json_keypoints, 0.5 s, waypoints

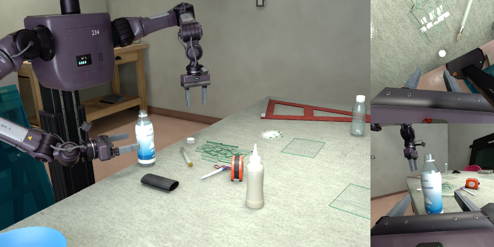R 380 -66 102, 43 90 0, 90 -43 0, 110. L 410 285 156, 0 0 -100, -56 -83 0, 56. Camera 1279 -873 552, -60 74 -32, 79 61 -5
{"right": {"points": [329.1, -174.7, 101.8, 321.5, -38.5, 101.7, 438.9, -93.8, 101.4]}, "left": {"points": [410.1, 284.9, 275.6, 389.1, 253.7, 155.5, 431.7, 316.6, 155.8]}}

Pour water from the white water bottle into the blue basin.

{"right": {"points": [312.0, -211.6, 130.1, 304.2, -75.4, 130.4, 421.7, -130.4, 130.1]}, "left": {"points": [410.2, 284.9, 275.6, 389.3, 253.8, 155.5, 431.8, 316.7, 155.8]}}
